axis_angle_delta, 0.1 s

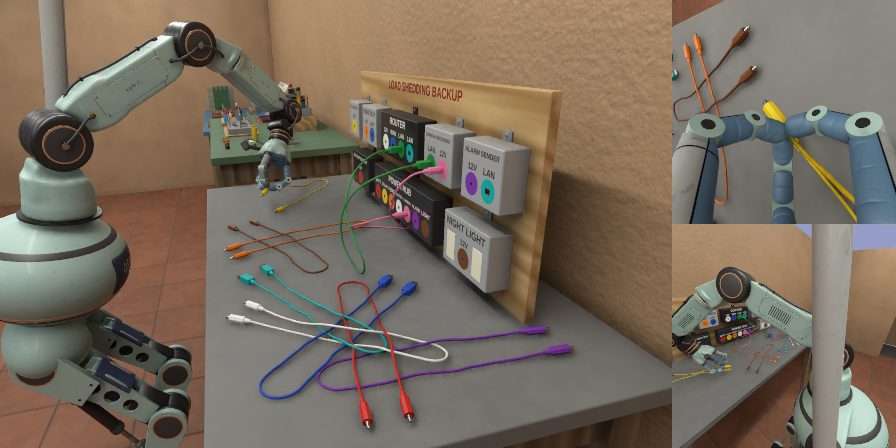R 413 154 61, -36 -55 -75, 43 62 -66, 2, tips 0 -6 130, 9 4 133, -10 4 133. Base. Camera 302 -1107 424, 22 91 -35, 97 -25 -4

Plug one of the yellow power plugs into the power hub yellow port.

position: 1.5 -1.8 0.6; rotation: -0.19 0.06 0.98 11.3; gripper: 0.0; thumb: 0.0 0.3 -0.2; index: -1.1 -0.5 -0.8; middle: 1.0 -0.4 -0.8
